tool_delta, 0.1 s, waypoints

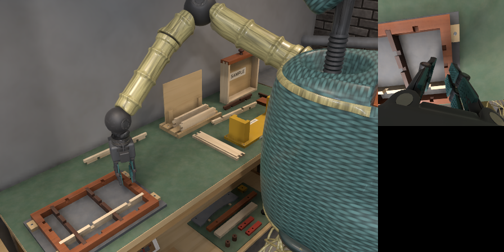R -247 793 1005, 0 100 0, 94 0 35, 32. Base. Camera 876, -1 51 86, 100 2 0

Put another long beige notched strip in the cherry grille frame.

R517527499499500506500 B501500500
